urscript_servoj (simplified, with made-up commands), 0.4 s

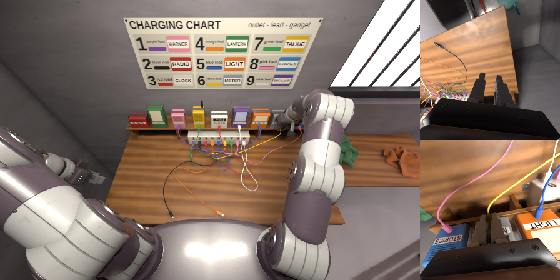R joints 20 58 -5 78 13 30 -29, 611 -364 960, 34 0 -94, 2 100 0, 12. L joints 56 -3 47 95 27 45 -104, 300 418 1027, 25 -20 -95, 49 87 -5, 24. Torso joints 752. Base. Head 0 52. Camera 15 0 1621, 62 0 -79, 0 -100 0
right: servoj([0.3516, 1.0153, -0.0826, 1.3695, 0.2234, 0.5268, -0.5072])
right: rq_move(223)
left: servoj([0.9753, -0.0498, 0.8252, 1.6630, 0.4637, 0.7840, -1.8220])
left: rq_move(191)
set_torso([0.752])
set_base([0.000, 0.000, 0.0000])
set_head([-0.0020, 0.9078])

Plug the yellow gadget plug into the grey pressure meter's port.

right: servoj([0.3480, 1.0369, -0.0922, 1.3325, 0.2219, 0.5370, -0.5010])
right: rq_move(255)
left: servoj([0.9711, -0.0462, 0.8242, 1.6601, 0.4624, 0.7832, -1.8171])
set_base([0.000, 0.000, 0.0006])
